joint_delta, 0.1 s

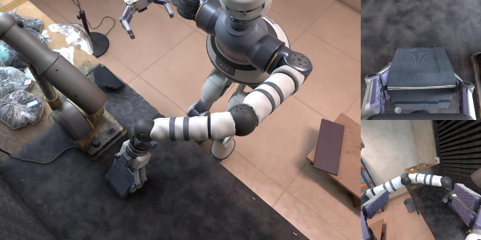R joints 122 98 115 136 -22 -37 156, 308 -155 374, 39 92 -7, 89 -39 -24, 120. L joints 122 5 69 58 -90 -62 51, 621 27 47, 42 -4 -91, -8 -100 0, 94. Torso joints 380. Camera 788 357 1074, -38 -29 -88, -68 73 5

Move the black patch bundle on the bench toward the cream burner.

R500501499500502500498500 L498498497500496506504488
